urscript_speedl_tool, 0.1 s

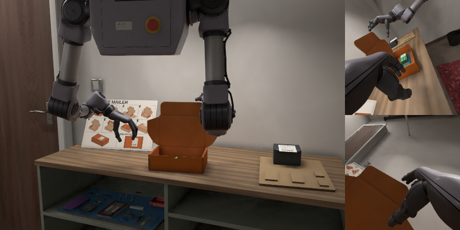R 130 235 1522, -25 56 79, -12 -83 54, 96, tips 15 -12 123, 26 106 124, 5 107 126, -16 106 122, -40 102 103. L -217 358 1503, 17 98 -6, -99 17 3, 46, tips 16 -16 124, 23 -78 126, 5 -75 125, -14 -78 122, -34 -74 109. Base. Camera 498, 0 17 99, 100 1 0

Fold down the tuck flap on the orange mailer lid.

speedl(in_tool([0.032, 0.028, 0.032, 0.01, 0.16, -0.25]), a=5) # right
rq_move(1) # right
set_thumb([0.000, 0.000, 0.000]) # right
set_index([0.000, 0.000, 0.000]) # right
set_middle([0.000, 0.000, 0.000]) # right
set_ring([0.000, 0.000, 0.000]) # right
set_little([0.000, 0.000, 0.000]) # right
speedl(in_tool([-0.069, -0.010, -0.002, 0.00, 0.05, -0.03]), a=5) # left
rq_move(155) # left
set_thumb([-0.005, -0.012, 0.000]) # left
set_index([-0.006, 0.021, 0.000]) # left
set_middle([0.000, 0.016, 0.000]) # left
set_ring([0.006, 0.021, 0.000]) # left
set_little([0.004, 0.014, 0.000]) # left
set_base([0.000, 0.000, 0.00])
